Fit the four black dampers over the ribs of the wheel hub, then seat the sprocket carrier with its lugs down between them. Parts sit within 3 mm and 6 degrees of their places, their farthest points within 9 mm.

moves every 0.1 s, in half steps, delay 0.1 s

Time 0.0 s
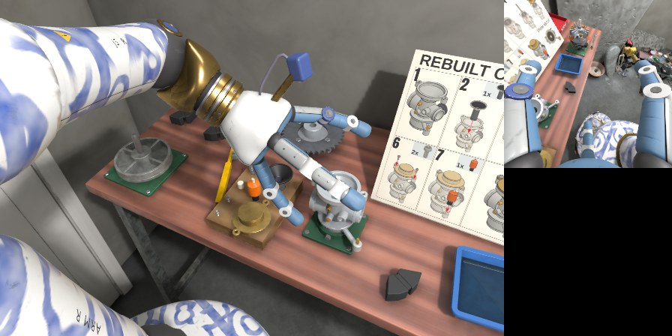C544 R517585331577557470448527419142t500418647i571541647m429541647e456526273

hold
B500502500
B499506500
B499512500
B498518500
B497524500
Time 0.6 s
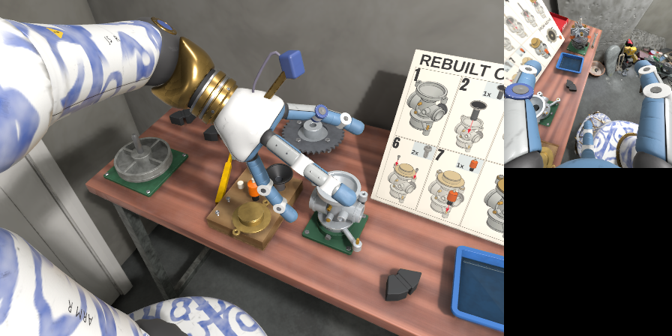C544 R514585333577557470448527419142t500418647i571541647m429541647e454526275

B497529500
B497534500
B496538500
B496541500
B495543500
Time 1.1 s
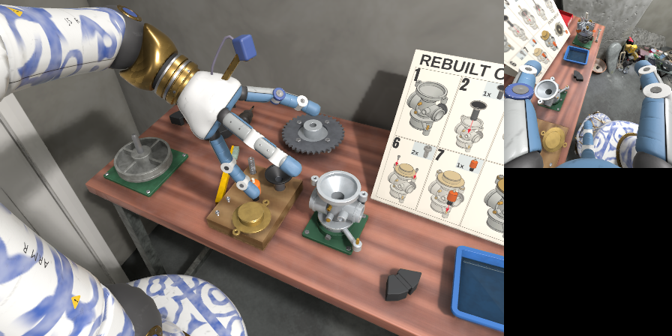C544 R499585347577557470448527419142t500418647i571541647m429541647e439526290

B495545500
B495547500
B495547500
B495546500
B496545500
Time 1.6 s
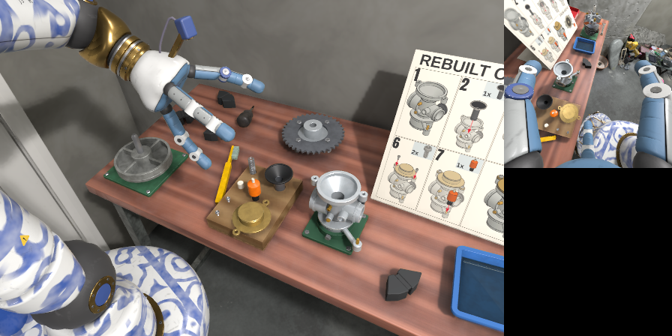C544 R480585365577557470448527419142t500418647i571541647m429541647e420526307

B496543500
B496540500
B496537500
B496533500
B497528500
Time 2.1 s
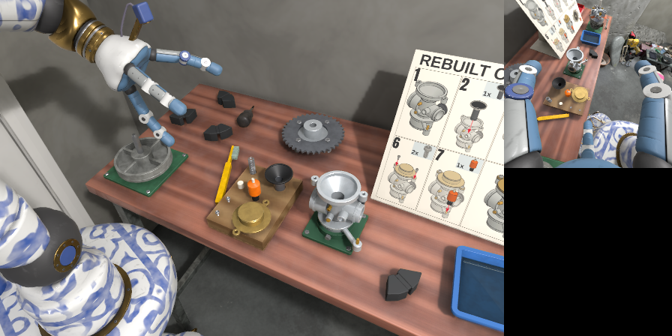C544 R465585378577557470448527419142t500418647i571541647m429541647e406526319

B498522500
B498516500
B499511500
hold
hold
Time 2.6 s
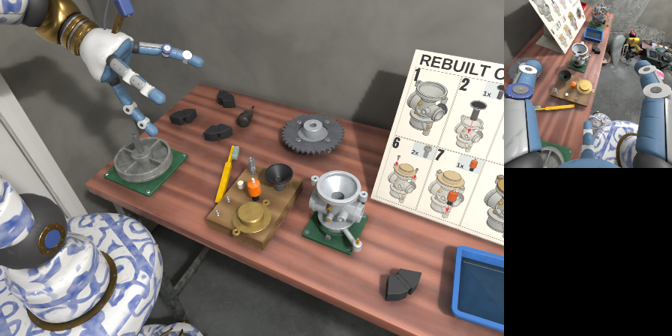C544 R458585385577557470448527419142t500418647i571541647m429541647e398526327

hold
hold
hold
hold
R507502497504504499500t500502500i499499500m501499500
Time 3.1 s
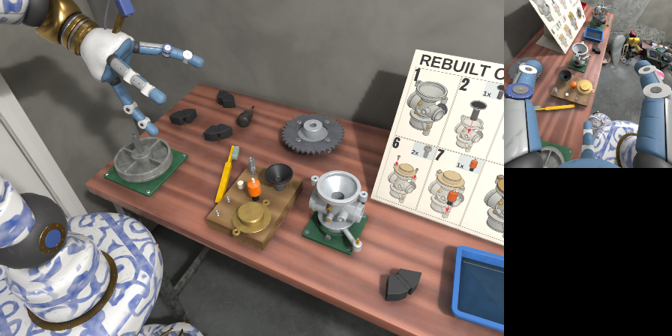C544 R458585385577557470448527419142t500418647i571541647m429541647e398526327

R515506490510508500500t500507500i494497500m506497500
R530510483520516502500t500512500i490494500m510494500
R546514474527522501500t500511500i490495500m510495500
R564522464531528501500t500509500i491495500m509495500
R579528457534532501500t500506500i491495500m509495500
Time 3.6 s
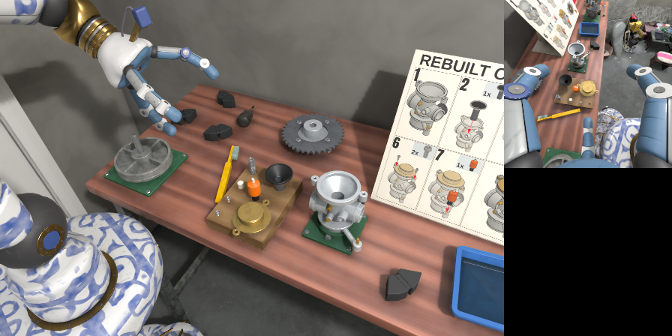C544 R469589379571563469435541436120t500432647i559534647m441534647e397526325

R586530451532534502500t500505500i491494500m509494500
R589530448532534502500t500505500i491495500m509495500
R589532448534534504500t500506500i491495500m509495500
R591534450535534505500t500507500i491495500m509495500
R591534450533536506500t500508500i491494500m510494500
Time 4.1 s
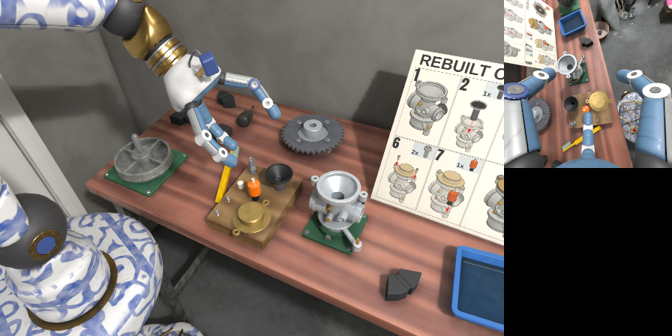C544 R493598365557576470418552476094t500441647i546527647m454527647e401525331

R591534450532538508500t500508500i490494500m510494500
R589536451532538508500t500508500i490494500m510494500
R589538451532538508500t500508500i491495500m505497500
R588542450530540509500t500509500i495497500m505497500
R588544450529542510500t500512500i497498500m504498500
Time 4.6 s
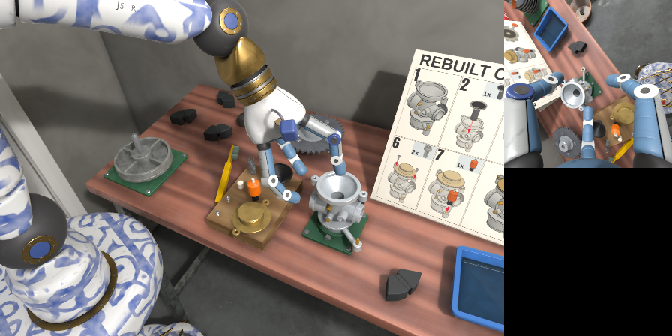C544 R517609351539589476413544523067t500454647i533519647m466520647e419526346

R588548453528542513500t500502499i496498499m504498499
R586552454527544514500t500509498i487493496m514492496
R583556456527544514500t500504500i499500500m501499500
R577560458525544516500t500507499i495497499m505497499
R562558465524544517500t500501501i506503502m494503502
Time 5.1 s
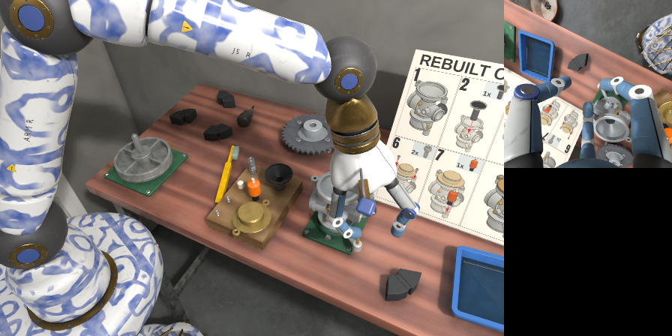C544 R537622340519597487425523562049t500464646i526515646m474515646e444536353

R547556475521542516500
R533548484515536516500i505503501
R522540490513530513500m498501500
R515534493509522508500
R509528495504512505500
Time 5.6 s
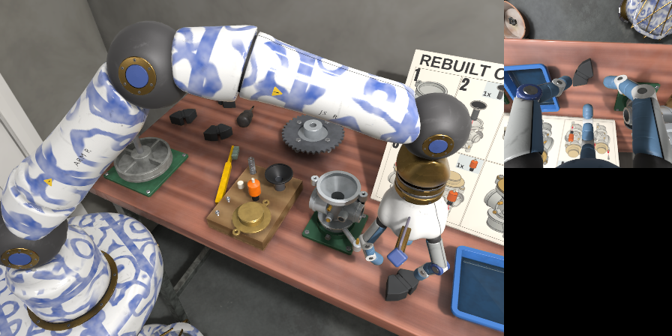C544 R547637334501600499451501587055t500464647i531518647m469518647e468555349

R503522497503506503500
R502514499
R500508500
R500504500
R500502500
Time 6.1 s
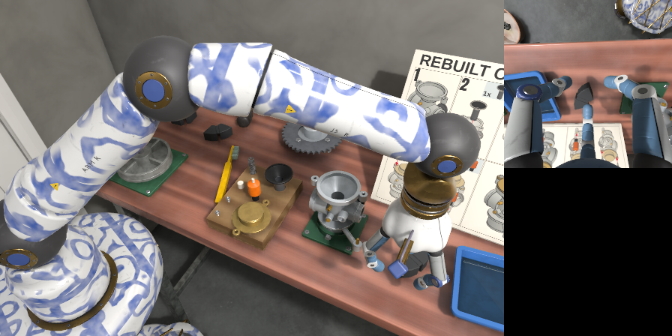C544 R548640334500600500454500589056t500464647i531518647m469518647e470557348

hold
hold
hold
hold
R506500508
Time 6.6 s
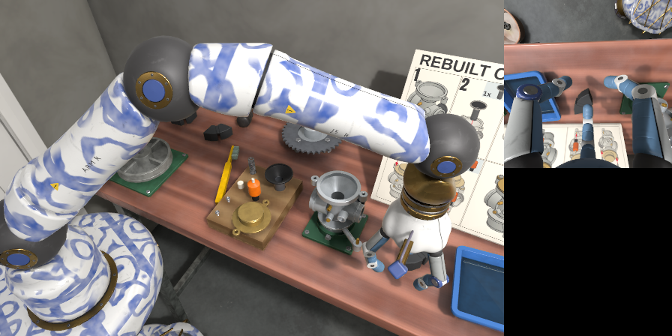C544 R548640334500600500453500589056t500464647i531518647m469518647e470557348

R515500519
R529502536500496500500
R538502547
R538506547500496500500
R531514539500496500500
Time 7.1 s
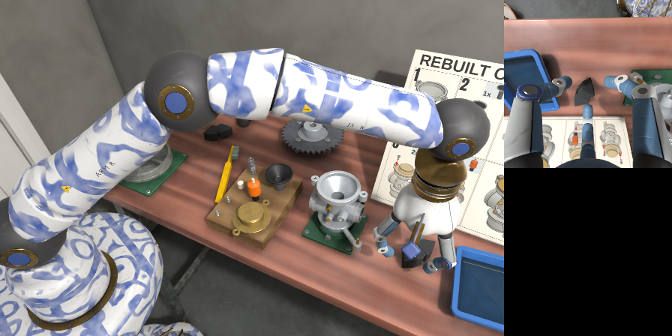C544 R555641342500600500452500588056t500464647i531518647m469518647e474563350

R520526522
R509536508500498497500
R501536502
R498532501t500503500i497498500m503499500
R500524500t500509500i492495500m508496500
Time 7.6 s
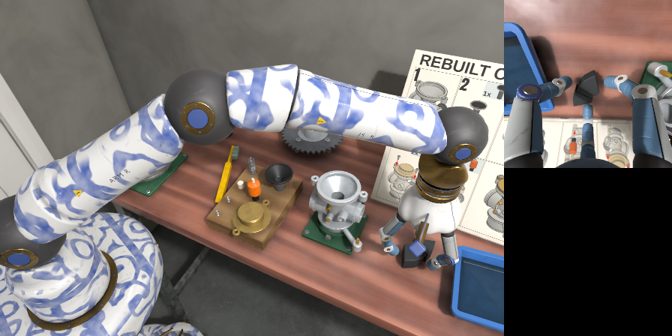C544 R558650347500600500450500587055t500465647i531518647m469518647e478570352

R500518497t500513500i489494500m500499500
R499508498t500501499i497499499m502498499
Rt500507497i490494496m512493496
Rt500513494i484491492m520488492
Rt500518493i480488490m523487490
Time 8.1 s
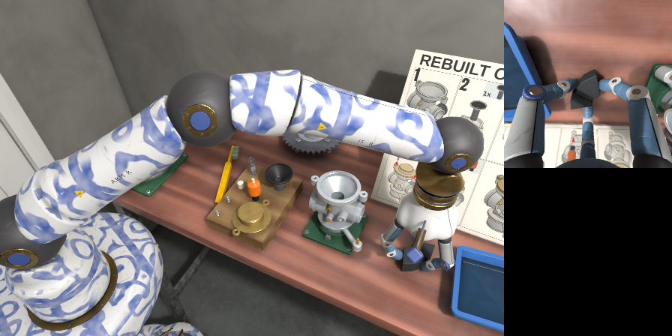C544 R558652347500600500450500587038t500473646i522513646m475514646e479571352

Rm520488490
Rm520488491
R500498500
R500488500
R500474500e497494505
R497454500501500494500
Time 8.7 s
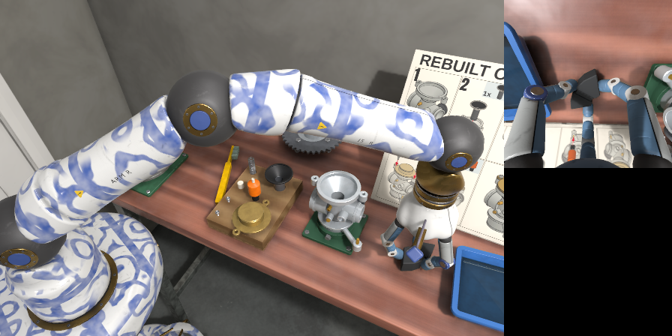C544 R558651347500600500450500587036t500474646i521512645m476514646e478570352

R496438501502500483500
R487418503502504468500
R475406507504508453500
R454396516507512451500
R435396524510516456500
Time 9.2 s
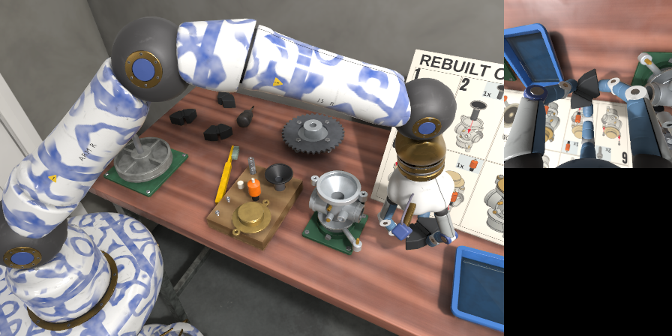C544 R556633348524597502454510588036t500474646i521512645m476514646e463550354

R415414535514518463500
R400434542517516473500
R390456545519516485500
R385476549519516492500
R382490551520514499500
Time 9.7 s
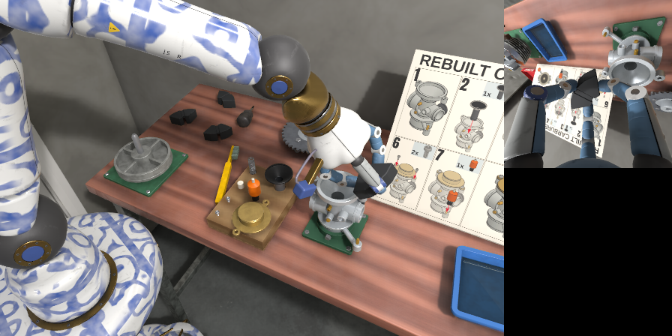C544 R530610359555583509473507596036t500474646i521512645m476514646e418526344

R381498550522512505500
R382500551523512510500
R381500553523514512500
R382502551521514516500
R384502550521512519500
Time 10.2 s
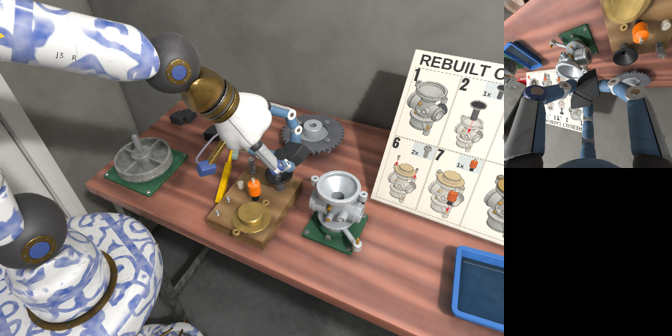C544 R497609374553582520486485598036t500474646i521512645m476514646e395526326

R384500550519512523500
R382498551517512527500i483489491m519487491
R383498553517512530500
R385500552515512534500
R383500553512512534500
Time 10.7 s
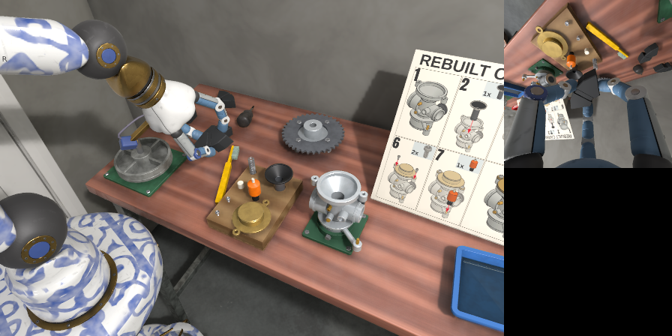C544 R465609389538588530503467594036t500474646i521512645m476514646e383530316

R383500553509512534500
R383504553506512536500
R386510553503514536500
R387524555498514532500
R391540552493516529500
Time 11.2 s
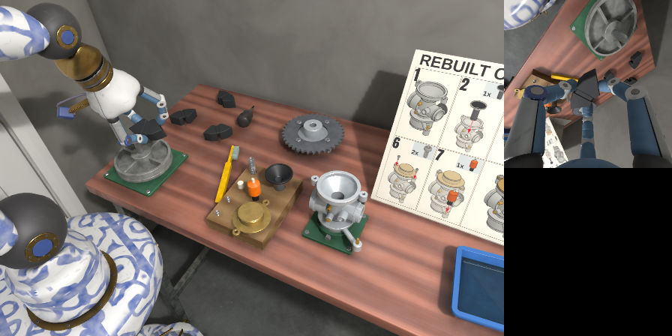C544 R432611403515593532526465590036t500474646i521512645m476514646e383530316

R406560545487518526500
R423576539482518522500
R447578527474516516500
R471570518470514511500
R489550509472508507500
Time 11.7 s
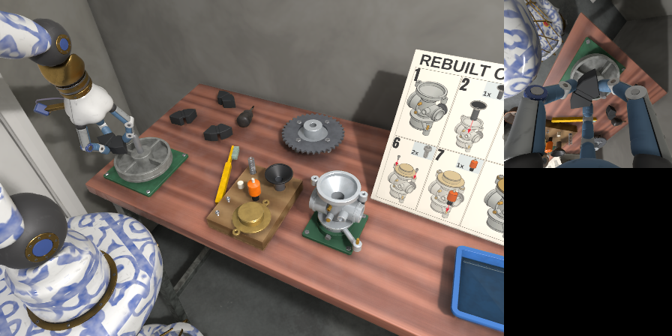C544 R411630412503599514545486588036t500474646i521512645m476514646e397525339

R498530504478504505500
R502520499487502503500
R503516497
R503510497
R502504499
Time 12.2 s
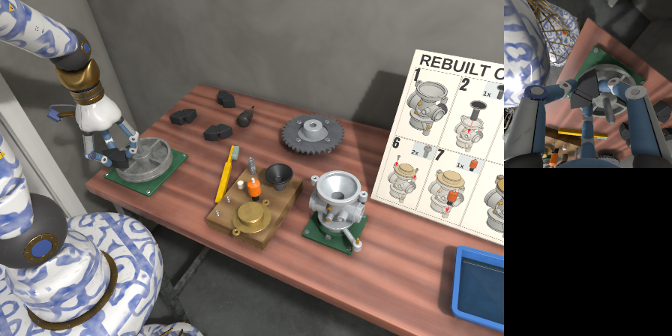C544 R411638413500600500548500588036t500474646i521512645m476514646e406525348

R502502499
hold
hold
hold
hold
R508504507
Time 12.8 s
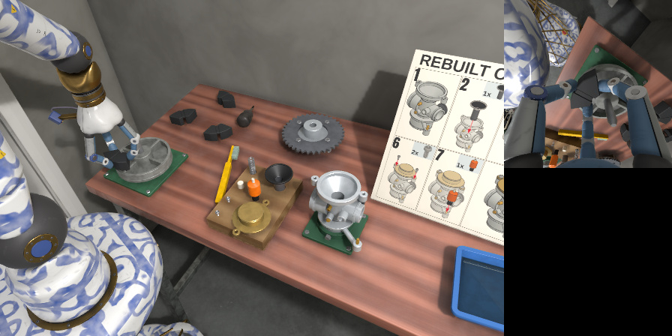C544 R411638413500600500548500588036t500474646i521512645m476514646e406525348

R514508512
R516508510500498500500
R512508506
R507508502
R504508502
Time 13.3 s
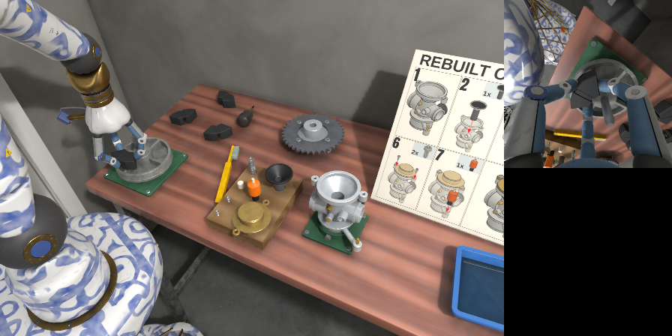C544 R414640415500600500547500588036t500474646i521512645m476514646e410526352

R503510500
R504510499
R504508499
R503504497
R506504495
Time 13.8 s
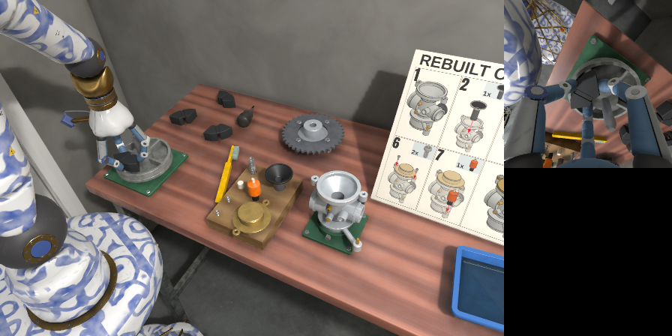C544 R415642415500600500547500588036t500474646i521512645m476514646e411526353

R508502494
hold
R505502496
R502508499
R498514501m517486491
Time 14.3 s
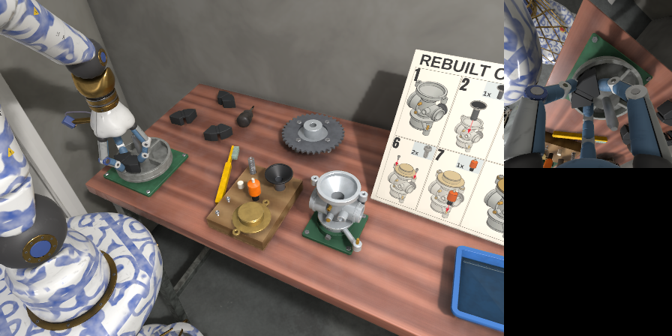C544 R416643414500600500547500588036t500474646i522511645m477514646e411526353

R498512501
hold
hold
Rt500508497i491495497m509493496
R500504500t500499500i500499500m501500500
R500502500i501500500m499500500
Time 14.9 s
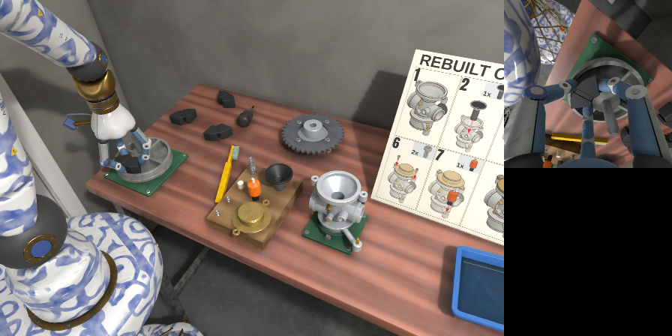C544 R416644415500600500547500588037t500473646i522511645m476514646e412526354

R500500500t500499500i501501500m499501500
Rt500499500i501501500m499501500
R500496500t500499500m499501500
R500488500i501500500
R500480500
R499476496
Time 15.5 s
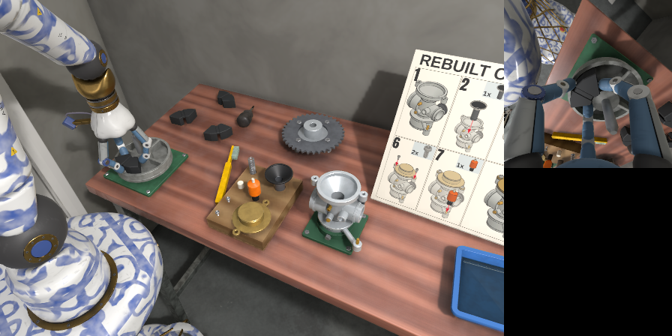C544 R415642415500600500547500588042t500470646i525513646m474515646e410526353

R495474491
R492484483t500499500i502501500m499500500
R490496478i502502500
R492506481i502502501
R496512488t500499500i502502501
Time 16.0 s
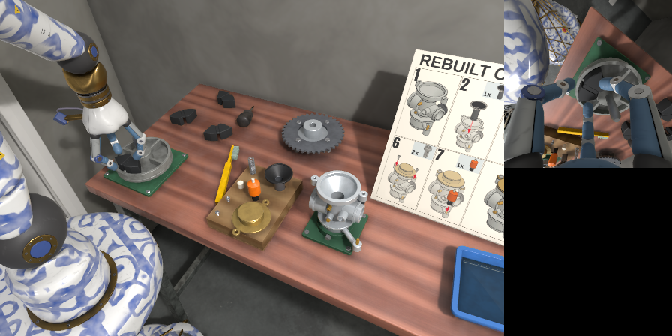C544 R414638411500600500547500588045t500469646i526514646m473515646e405525347

R499516496m499501501
R499518498
R500524500
R500524500i501501501
R500522500
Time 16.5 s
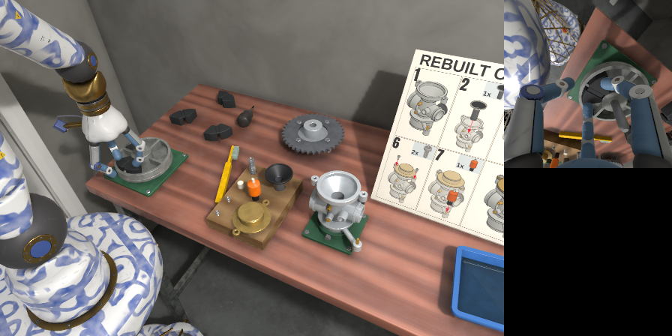C544 R413642410500600501547499588046t500468646i527515646m473515646e407525349

R499524498i501502501m498502501
Ri502503502m498502502
R500522497m499503503
Ri502504503
Ri502504504m499503504
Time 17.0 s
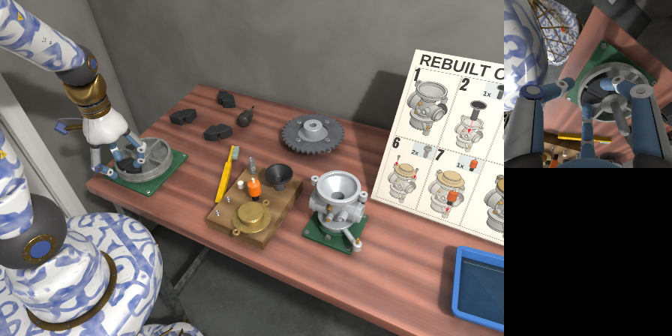C544 R413643410501600502547498588046t500468646i527514644m472515645e407525349

R500520497i503504504
R500510497m498504504
R500498497t500496500i507507504m494506504
R500474500501500502500i508507503m493506503
R501446504513502500500i508506502m492506502
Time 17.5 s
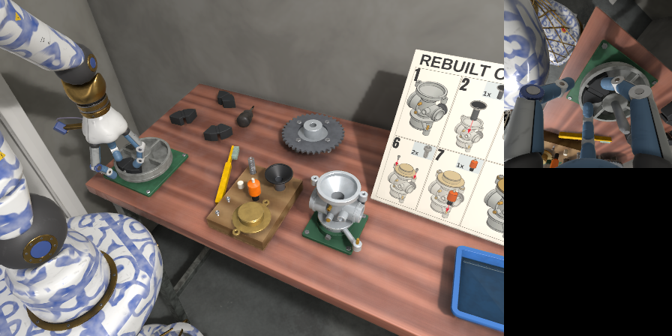C544 R413641410501600501547499588052t500466646i530518648m471518648e404525346

R505422509529504497500i501500499m498500499
R512414521543506496500i498497498m501498498
R523420548546508494500m502497498
R533436573543508493500
R542464597536508494500
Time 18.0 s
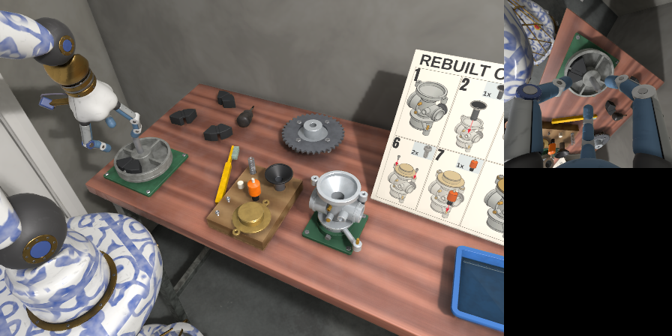C544 R417620418506594534551468580056t500464646i532518647m468518647e389527328

R548490608527510496500
R550508614517510496500
R550518616507510499500
R546530614495508504500
R545544610484508505500
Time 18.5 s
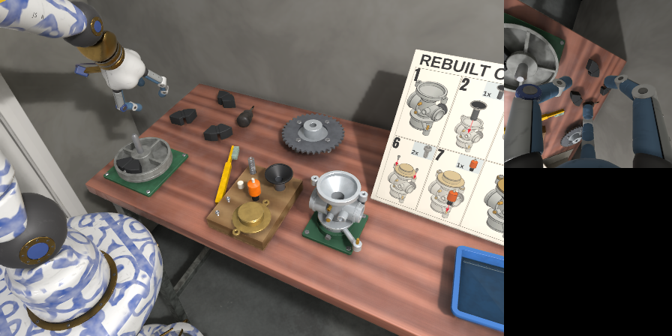C544 R430619449511588547557456569056t500464646i532518647m469518647e412526353

R539562590469510509500
R527572565459510513500
R516560539458508511500
R507542518462506510500
R502526506469504507500
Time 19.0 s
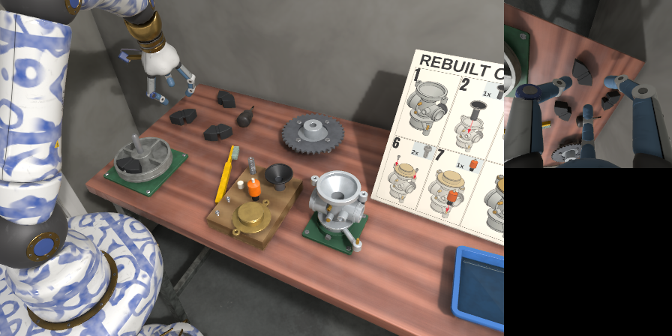C544 R438634466504598519565483574056t500464646i532518647m469518647e431540379

R500518503478502505500
R498516501487502503500
R500518500494500502500
R501512502
R500506500500500500500
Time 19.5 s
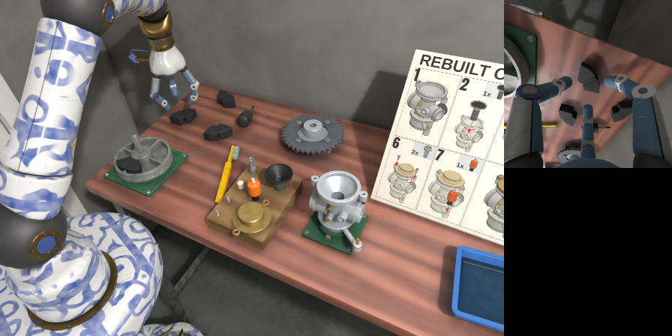C544 R438640466500600500567500574056t500464646i532518647m469518647e434549390

R500502500
hold
R500500500
hold
R500502500
R503508497
R505516496
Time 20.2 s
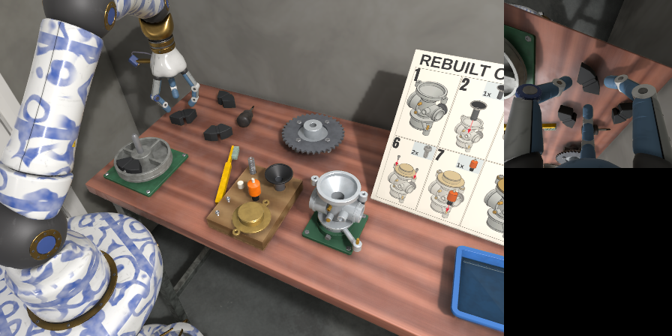C544 R438641466500600500567500574056t500464646i532518647m469518647e434549391

R505528496
R506536498
R503534497
R500526497t500502501i497498500m503498500
R500518500t500508501i492495500m508495500
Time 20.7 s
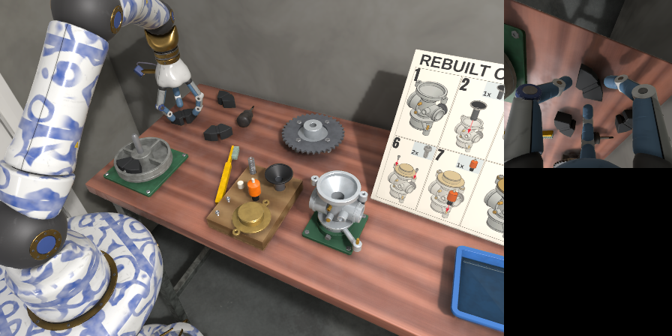C544 R439649466500600500567500574056t500464646i532518647m469518647e436552392

R500512500t500512500i489494499m511494499
Rt500503499i496498499m504498499
Rt500508497i490494496m510494496
R500500500t500513494i483490492m517490492
Rt500518493i478487489m522488489
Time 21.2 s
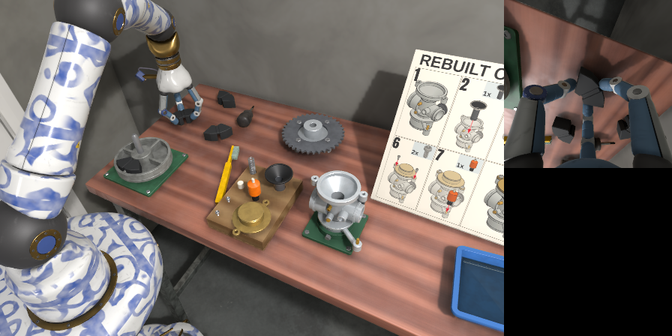C544 R439651466500600500567500574039t500473646i524514646m476513646e436552393

hold
Rm520489490
R500498500
R500488500
R500474500502500499500
R499454498506500498500
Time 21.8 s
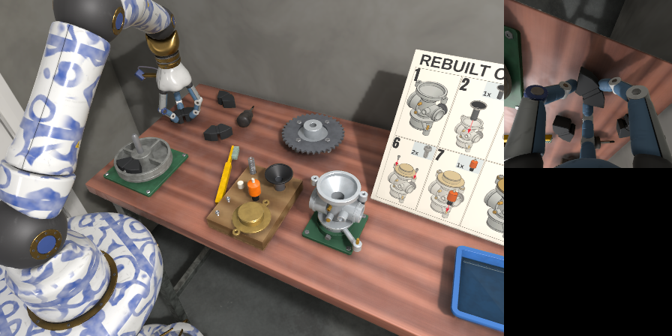C544 R439649466500600500567500574036t500474646i523513646m478513646e435551392

R498436494515496496500
R492420486531486491500
R486408476543478486500
R470408453544472485500
R452422434539470484500
